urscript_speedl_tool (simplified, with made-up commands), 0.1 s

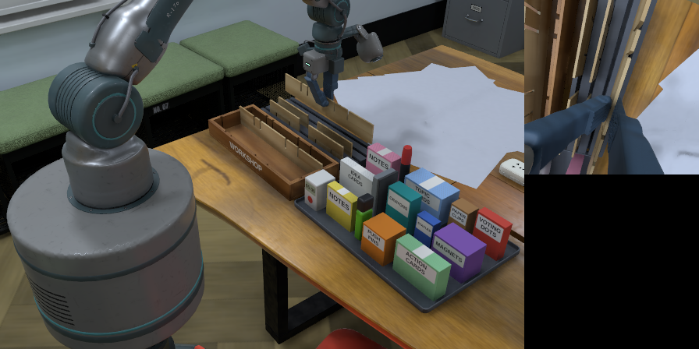R 141 706 1302, 1 100 0, 83 -1 56, 3. Base. Camera 1556, -2 58 82, 100 3 0

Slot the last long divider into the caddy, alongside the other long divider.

speedl(in_tool([-0.007, -0.219, -0.047, 0.00, 0.00, 0.00]), a=5)
rq_move(255)
set_base([0.000, 0.000, 0.00])
